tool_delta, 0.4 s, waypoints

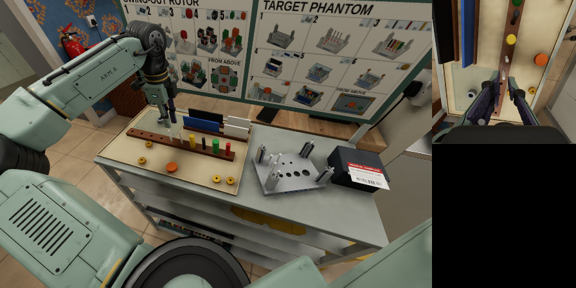R -163 364 448, 0 100 0, -13 0 -99, 16. Base. Head -23 47. Camera 1346, 0 73 68, 100 0 0

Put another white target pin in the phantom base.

R496499551500499500500 B500500500
